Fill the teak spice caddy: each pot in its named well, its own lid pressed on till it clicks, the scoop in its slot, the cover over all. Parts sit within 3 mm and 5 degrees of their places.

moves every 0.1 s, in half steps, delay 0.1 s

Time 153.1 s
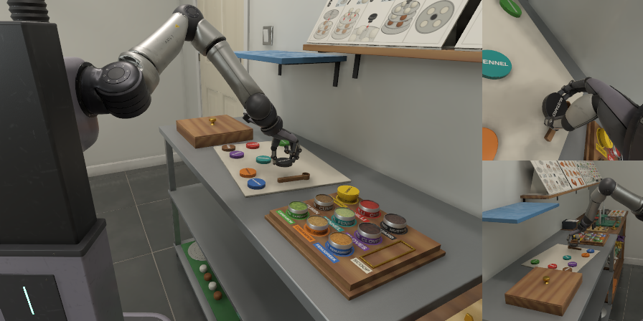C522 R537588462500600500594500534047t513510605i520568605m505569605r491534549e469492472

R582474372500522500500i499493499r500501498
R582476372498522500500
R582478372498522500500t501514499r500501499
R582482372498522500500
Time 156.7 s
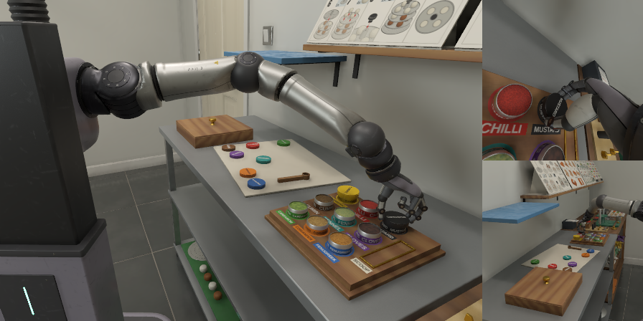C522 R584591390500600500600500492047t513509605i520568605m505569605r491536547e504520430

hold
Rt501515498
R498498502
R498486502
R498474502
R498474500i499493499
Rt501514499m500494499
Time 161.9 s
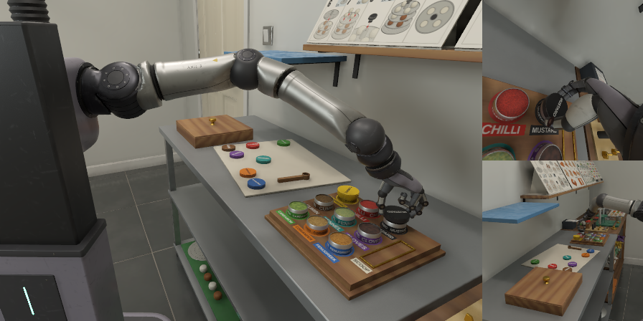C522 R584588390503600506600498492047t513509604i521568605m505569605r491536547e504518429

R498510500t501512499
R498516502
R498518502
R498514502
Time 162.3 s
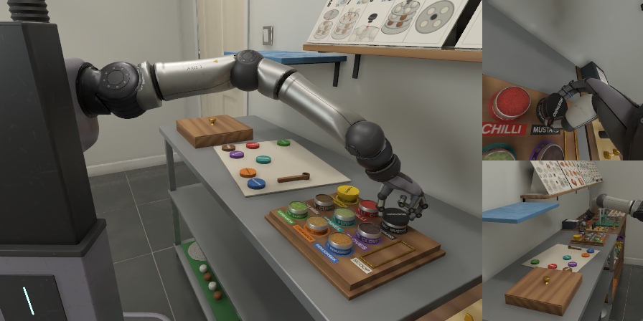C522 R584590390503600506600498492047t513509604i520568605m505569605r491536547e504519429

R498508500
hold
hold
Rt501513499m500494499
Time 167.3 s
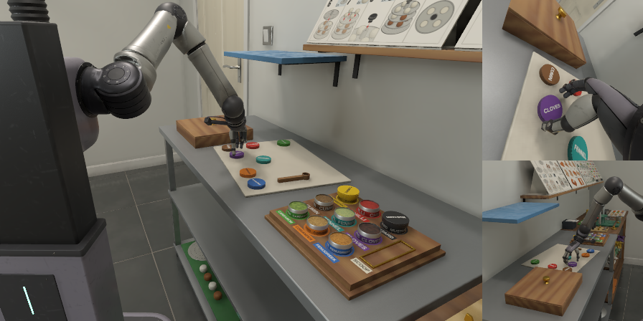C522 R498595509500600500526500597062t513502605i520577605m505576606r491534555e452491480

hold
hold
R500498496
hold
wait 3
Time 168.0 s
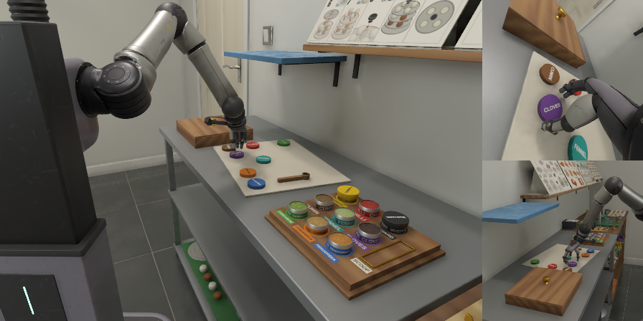C522 R498595508500600500526500597062t513502605i520577605m505576606r491534555e453491480

R498506500
R498512500
R500518500
R500516500
hold
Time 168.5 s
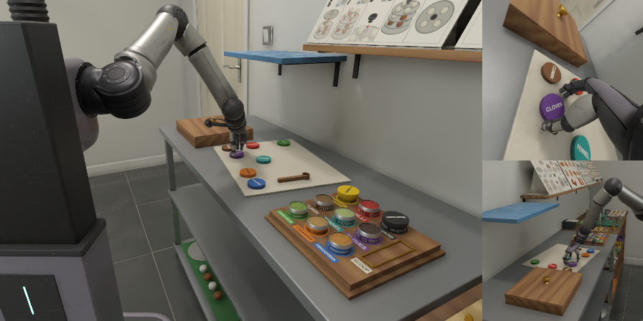C522 R498598509500600500526500597062t513502605i520577605m505576606r491534555e453493481

R498504498
hold
R498500498
hold
hold
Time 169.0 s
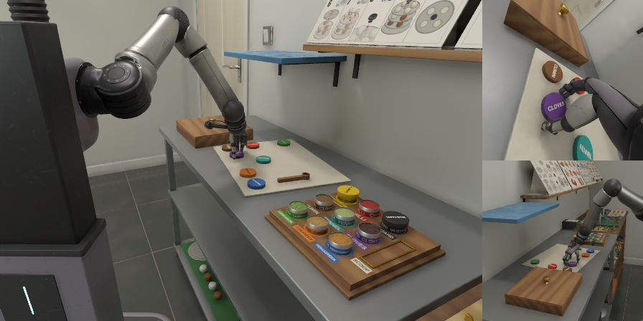C522 R498599508500600500526500597062t513502605i520577605m505576606r491534555e454494481

Rt500505500i500494500m500495500
hold
Ri500494500
Rt499505500i500495500m500495500
hold
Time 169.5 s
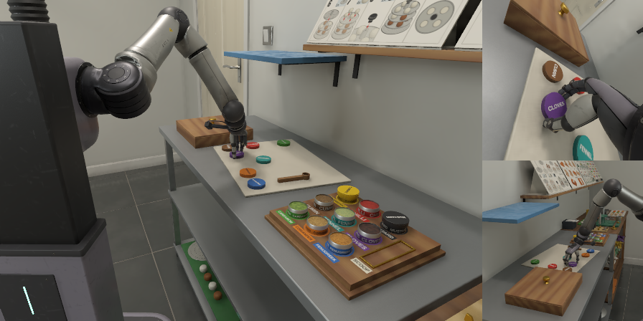C522 R498599508500600500526500597052t513507605i520570605m505571606r491534555e454494481

Rt500503500m500498499
Rt501511499i499494500m500496499r500500498
Rt502520497i499490499m500492498
R500490498t502522497i499489499m500491498r500500497
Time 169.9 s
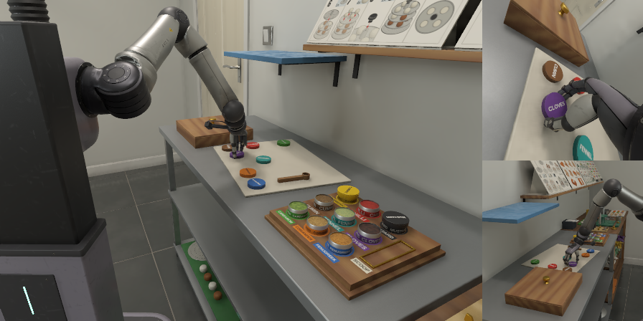C522 R498599508500600500526500597047t513509604i520569605m505569605r491534554e454494481

R502474494500502500500t502522497i499486499m500489498
R511460477500506500500t501521497r500500498
R524452451500514500500t501518497i498488498m500490498r500500498
R540456420500522500500t501516498i498491499m500493499r500500498
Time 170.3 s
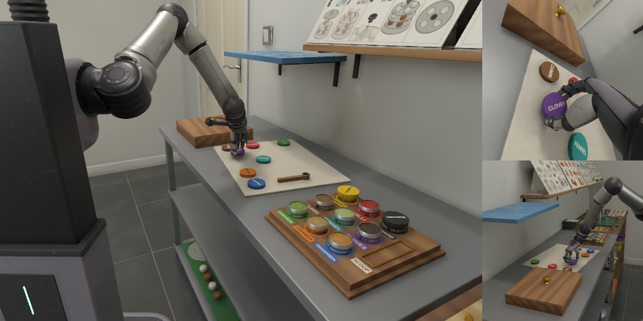C522 R499594506500600500528500596046t513509605i521568606m505568605r491534551e453490478

R555464393500528500500t501513499i498493499m501495499r500500498
R564472377498534500500t501511499r500501498
R567480368500536500500t501510499i499494499m501496499r500501498
R571484364500538500500t501513499i499493500m500495500r500501498e550494467
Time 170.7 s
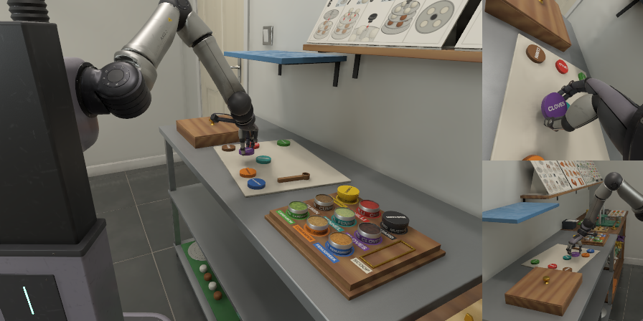C522 R509589488500600500544500590047t513508604i520568605m505568605r491535549e459485473

R571486362500538500500t501515498i499492499m500494499e554500467
R571486360498538500500t501517498i499491499r500501499e558504465
R571486362498538500500m500493499r500501499e560506463
R571486362500538500500t501515498
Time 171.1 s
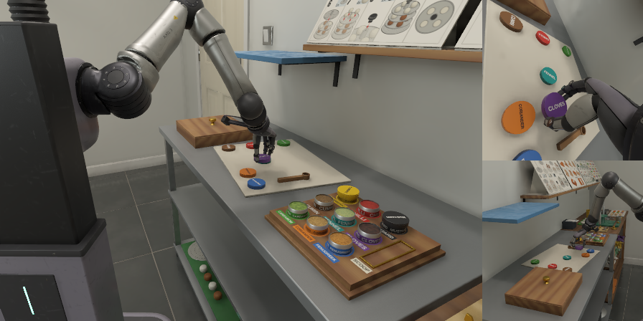C522 R521587467500600500561500579047t513509604i520568605m505568605r491536547e468485467

R571486362500538500500t501514499i499492499m500494499
R571486362500538500500t501513499
R571486362498538500500i499493499m500495499
R571486362498538498500t501512499
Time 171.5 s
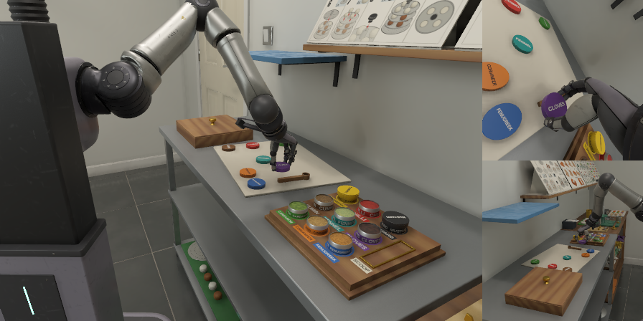C522 R532585445499600500576500565047t513509604i520568605m505568605r491536547e478488460

R571486362498538498500
R571488362498538498500t501513499
R571492362500538500500
R571494362500538500500
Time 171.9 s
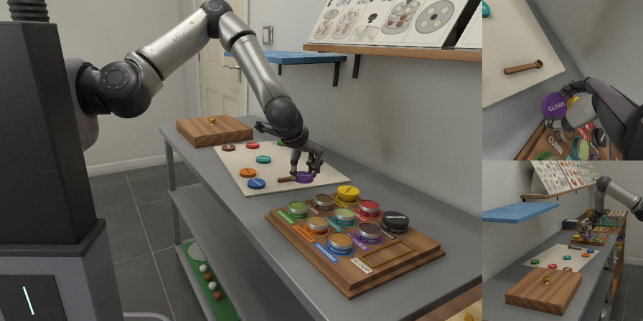C522 R544583423500600500588500547047t513509604i520568605m505568605r491536547e487493452

R571498362500538500500
R571498362498538498500
R571498362498538498500
R569500368498536498500
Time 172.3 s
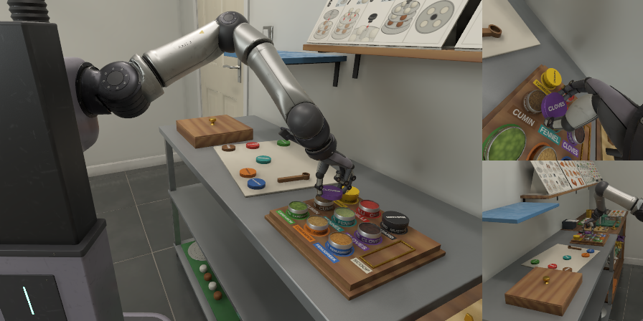C522 R556583401499600500596501528047t513509604i520568605m505568605r491536547e496501442

R564504377500534498500
R553512399500528498500
R536522428500522498500
R522524459
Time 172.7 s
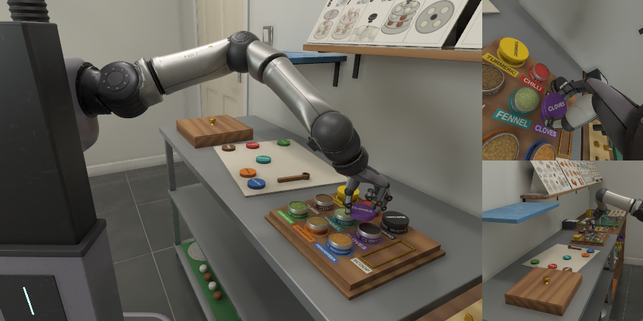C522 R565585384499600500599500512047t513509604i520568605m505568605r491536547e502511433

R509518482
R504508494
hold
hold
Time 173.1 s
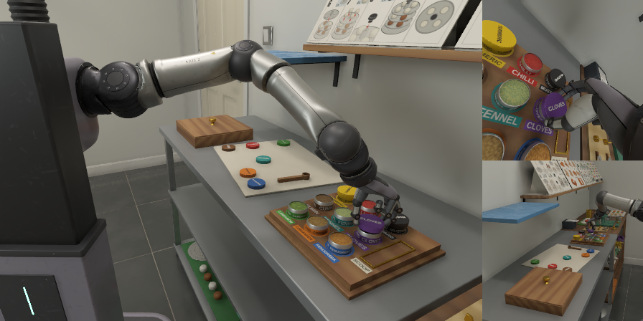C522 R566588381500600500600500509047t513509604i520568605m505568605r491536547e503514431

hold
hold
hold
R498498504
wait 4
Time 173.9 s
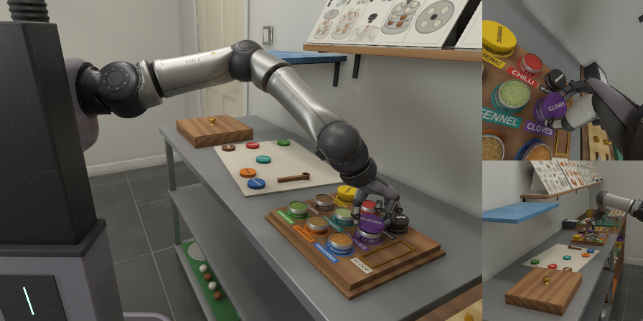C522 R566588382500600500600500510047t513509604i520568605m505568605r491536547e503514431

R498500500
R498502500
R496510500
R496516500
R498516500
R498514500
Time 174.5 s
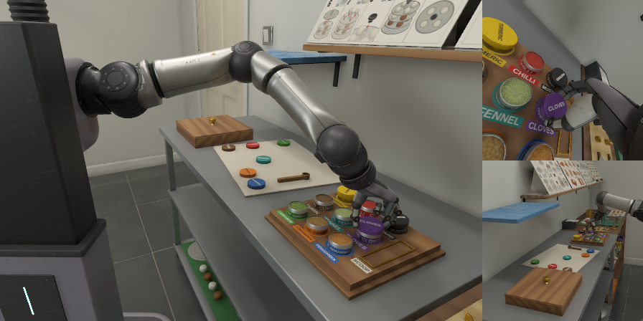C522 R566590381500600500600500510047t513509604i520568605m505568605r491536547e503515430

hold
hold
hold
hold
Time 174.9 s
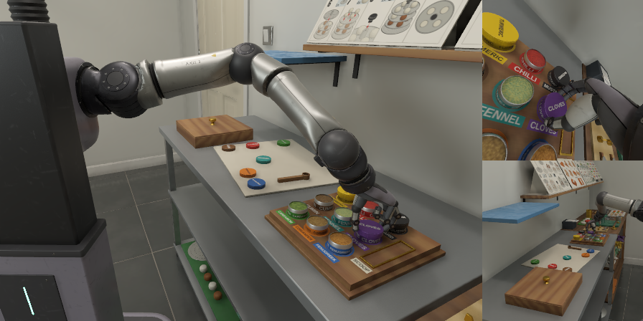C522 R566591381500600500600500510050t513507605i520569605m505569606r491536547e503515430

Rt500507500i499496500m500498500
R498496502t500499500i500499500m500499500
Rt500498500i500502500m500502500
R498494502t500497500i500503500m500503500
R496480502t500497500i500504500m500504500
R494464508t500494500i500507500m500507500r500499502e494478508
R487454523500494500500t500496500r500499504
R476454543500488500500t500498500m501504500r500499504
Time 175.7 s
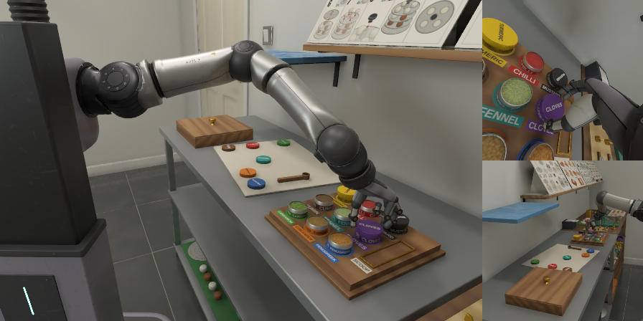C522 R566587382500600500599500510061t513502605i520576605m505575606r491535549e502512431

R460466574498478500500r500499505
R445480603500468500500r500499504
R434490624500462500500r500499504
R429496634500458500500
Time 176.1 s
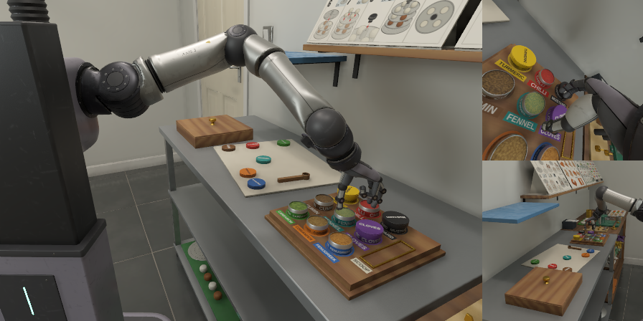C522 R559583396500600500597500524062t513502605i520577605m505576606r491534554e498503439

R427498638500456502500
R425500640500456502500e449446557
R425504640500456502500
R423506640500456500500
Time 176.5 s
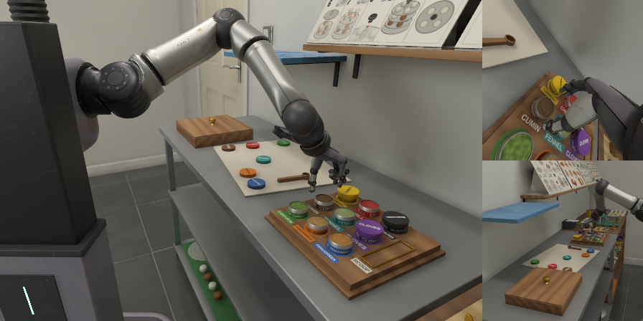C522 R548583417500600500589500546062t513502605i520577605m505576606r491534555e490495449

R425508640500456500500
R425508640500456500500
R425508640500456502500
R425508638500456502500
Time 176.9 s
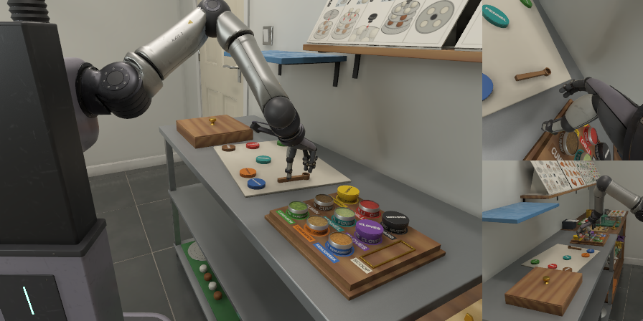C522 R536585440501600499575500566062t513502605i520577605m505576606r491534555e481489458

R425508638500456502500
R425508638502458500500
R423508638502458500500
R425506638502458500500
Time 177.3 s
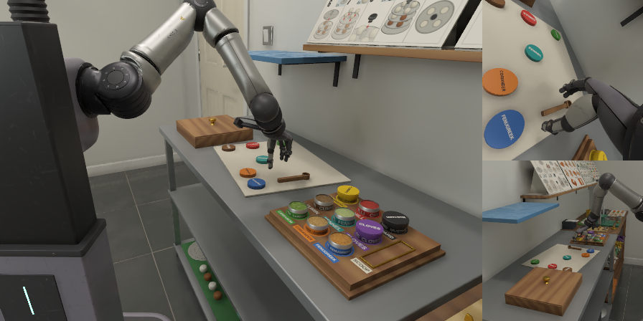C522 R525586461500600500558500581062t513502605i520577605m505576606r491534555e471486465

R425508638500456502500
R425508638500456502500
R425508638500456500500
R423508638500456500500
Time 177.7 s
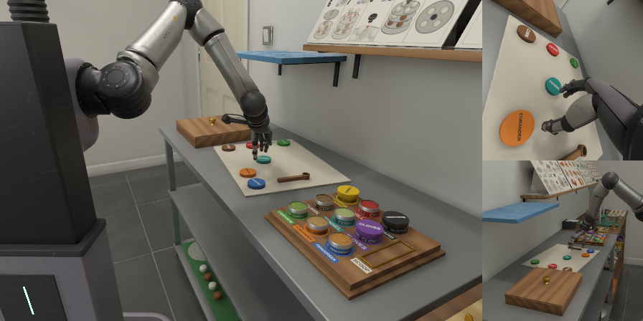C522 R513588483500600499537501593062t513502605i520577605m505576606r491534555e463486471

R425506638500458500500
R425508638502458500500
R425506638502458500500
R425508634502458500500
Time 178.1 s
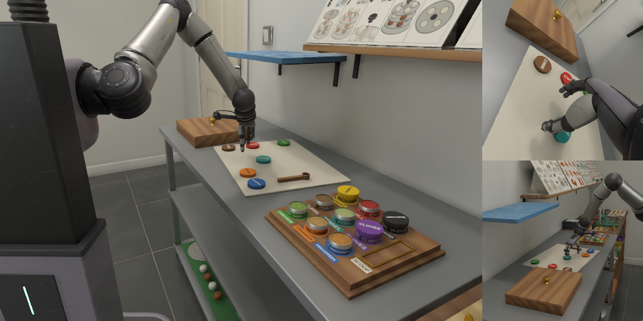C522 R502589505500600499515500599062t513502605i520577605m505576606r491534555e455487476

R430510626500460500500
R437516609500464500500
R454526580500474502500
R471534552502484502500
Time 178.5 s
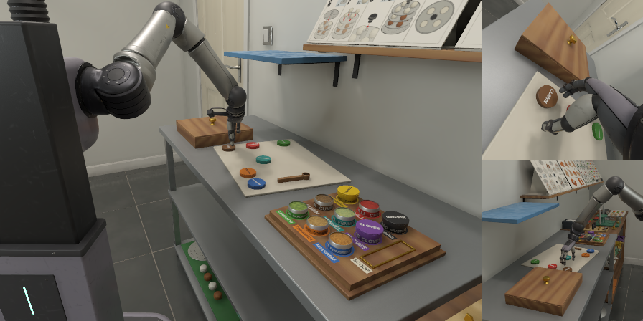C522 R492592523500600499494501600062t513502605i520577605m505576606r491534555e451492481

R485528527502492500500
hold
hold
hold
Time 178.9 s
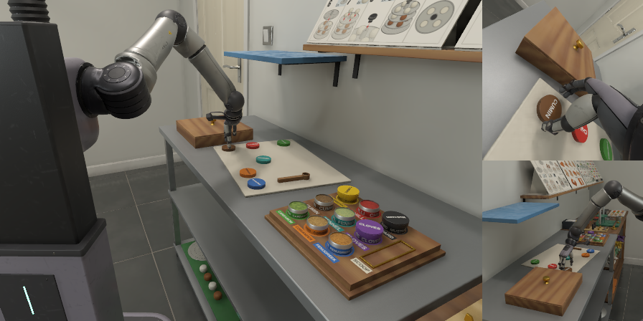C522 R490595527500600500491500600062t513502605i520577605m505576606r491534555e452495483

hold
hold
R498498498
R498498496
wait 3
R498506498
R498514498
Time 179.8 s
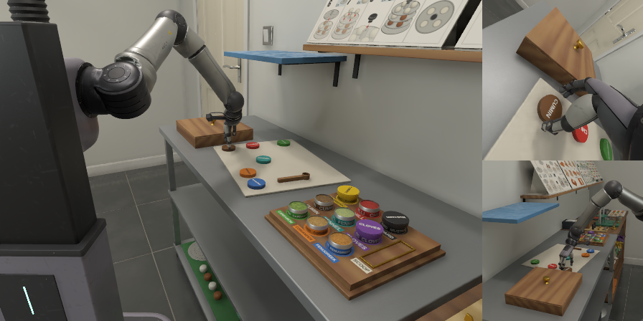C522 R490595527500600500491500600062t513502605i520577605m505576606r491534555e452495482

R498518498
R500518500
hold
hold
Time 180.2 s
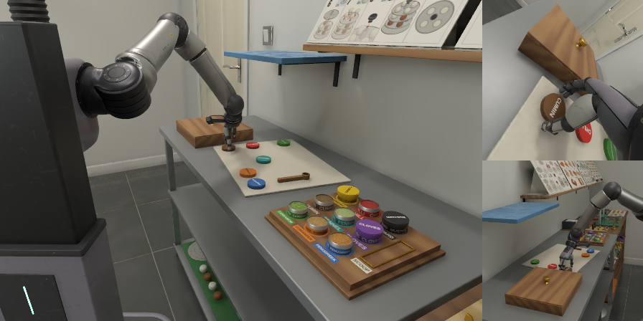C522 R490598527500600500491500600062t513502605i520577605m505576606r491534555e453498483

R498500498
hold
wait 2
Rt500504500i499495500m500496500
Rt500505500i499494500m500495500
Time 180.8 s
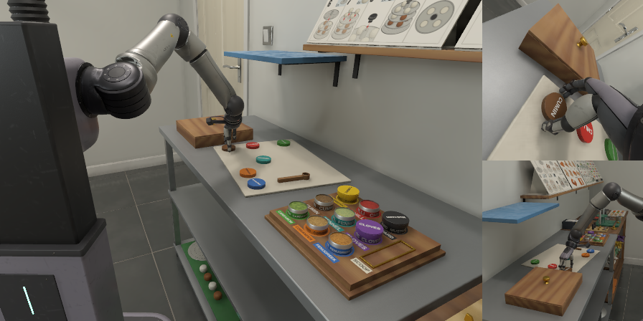C522 R490599527500600500491500600061t513502605i520576605m505576606r491534555e453498483

hold
Rt500504500i500495500m500495500
Rt500504500i500496500m500495500
Rt500504500
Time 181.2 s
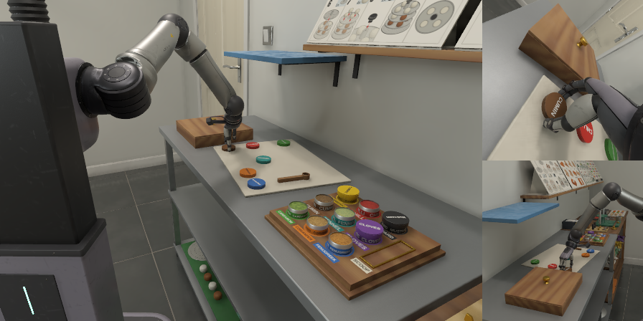C522 R490599527500600500491500600050t513507605i520570605m505570606r491534555e453498483

Rt500504500m500498499
Rt500513499i500494500m500495499r500501498
Rt501521497i499490499m500491498r500500497
Rt501522497
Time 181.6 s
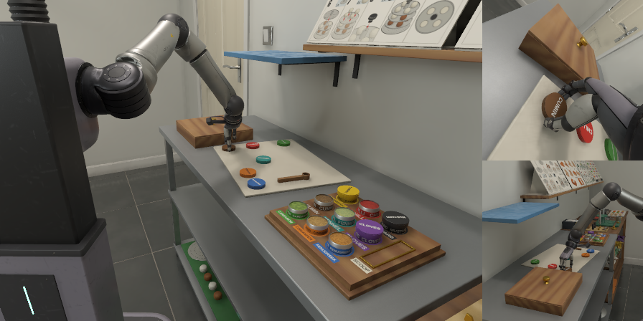C522 R490599527500600500491500600047t513509604i520568605m505569605r491534554e453498483

R498496498t502523496i499488498m500488497r500500498
R502482494500502500500t502521497r500500498
R505468488500506500500t501519497i499489499m500489498r500500498
R514460469500514500500t501517498i499491500m499491499r500500498
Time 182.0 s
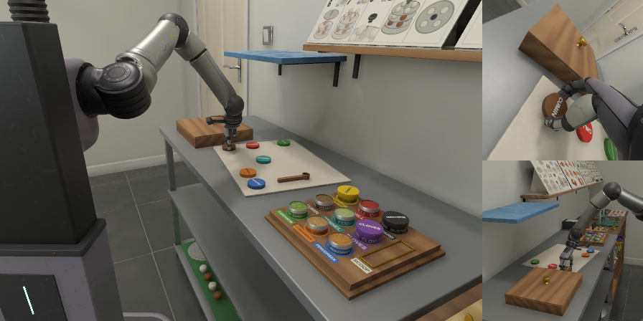C522 R490597526500600500492500600046t513509605i520568605m506568605r491534551e452496483

R525462447500524500500t501515498i499492499m499492499r500500498
R540470422500534500500t501513499i499493500m500493499r500501498
R549478403500544500500t501512499i499494499m500494499r500501498
R555482393500548500500t501512499
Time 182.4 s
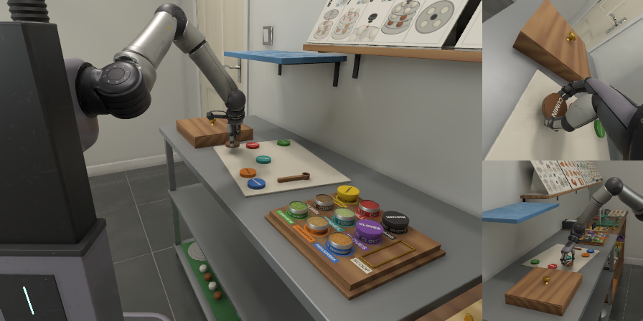C522 R496592516500600500508500600047t513509605i520568606m505568605r491535549e453490479

R556486389500552500500r500501499
R558486387500552500500t501514499r500501499
R558488387498552500500i500493500m500493499
R558488387498552500500r500501499
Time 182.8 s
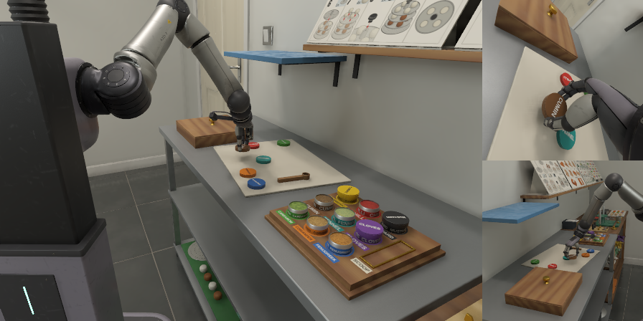C522 R505590499500600500535500594047t513509605i520568605m505568605r491536547e456486475

R558488387498552500500
R558488387500552500500
R558488387500552498500
R558488387500552498500
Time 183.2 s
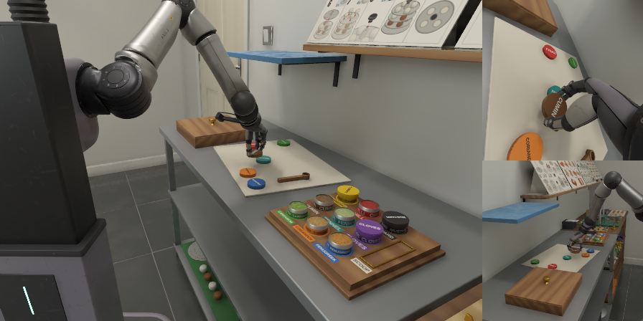C522 R515588481499600500560500580047t513509605i520568606m505568606r491536547e461485471

R558488387498552498500e533500480
R558488387498552500500t500513499m500494499e535502480
R558488387498552500500
R558488387500552500500
